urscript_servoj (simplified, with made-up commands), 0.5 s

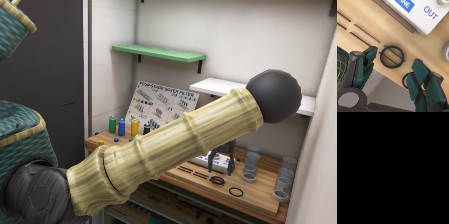R joints 146 49 17 103 -59 -62 8, 702 -458 905, 0 0 -100, 27 -96 0, 67. Torso joints 522. Base. Camera -314 -626 1479, 87 36 -33, 41 -91 9
servoj([2.5562, 0.8562, 0.2989, 1.8053, -1.0356, -1.0895, 0.1460])
rq_move(103)
set_torso([0.522])
set_base([0.000, 0.000, 0.0000])

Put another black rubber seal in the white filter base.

servoj([2.4947, 0.8584, 0.2903, 1.8172, -1.0733, -1.0218, 0.1674])
set_torso([0.523])
set_base([0.000, 0.000, 0.0004])
